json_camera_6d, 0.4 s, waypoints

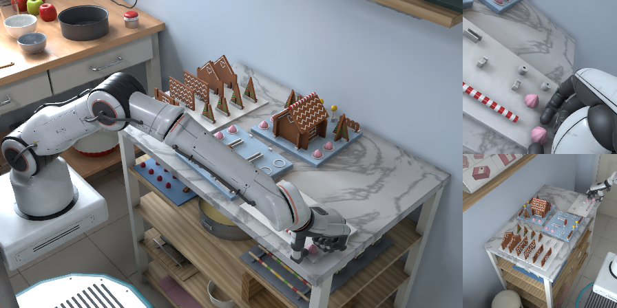R 202 242 1374, 3 78 63, 77 -42 49, 18, tips 24 39 155, 24 94 156, 9 61 105, -14 57 94, -30 56 85. Base. Camera 1031, 1 -79 -61
{"arm": {"position": [0.202, 0.242, 1.374], "rotation": [-0.641, -0.467, 0.608, 0.767, -0.417, 0.488], "gripper": 0.018, "thumb": [0.024, 0.039, 0.155], "index": [0.024, 0.094, 0.156], "middle": [0.009, 0.061, 0.105], "ring": [-0.014, 0.057, 0.094], "little": [-0.030, 0.056, 0.085]}, "base": [0.000, 0.000, 0.000]}

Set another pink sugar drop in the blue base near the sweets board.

{"arm": {"position": [0.202, 0.243, 1.375], "rotation": [-0.641, -0.467, 0.609, 0.767, -0.417, 0.488], "gripper": 0.010, "thumb": [0.024, 0.044, 0.155], "index": [0.025, 0.089, 0.156], "middle": [0.009, 0.062, 0.105], "ring": [-0.014, 0.057, 0.094], "little": [-0.030, 0.055, 0.084]}, "base": [0.000, 0.000, 0.000]}
